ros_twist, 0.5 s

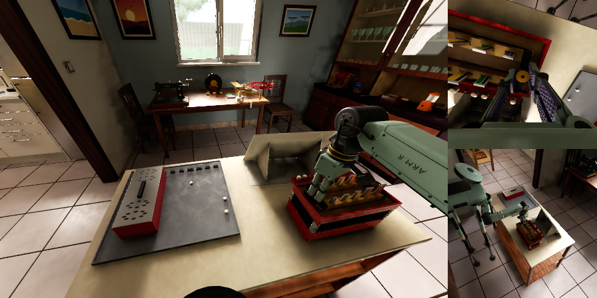R 513 -358 180, 0 0 -100, -30 95 0, 22. Base. Camera 243 -12 571, 81 -11 -58, -13 -99 0

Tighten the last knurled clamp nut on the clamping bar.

twist: {linear: {x: -0.001, y: 0.000, z: 0.000}, angular: {x: 0.00, y: 0.00, z: 0.72}}
gripper: {position: 0.037}
cmd_vel: {linear: {x: 0.000, y: 0.000}, angular: {z: 0.000}}
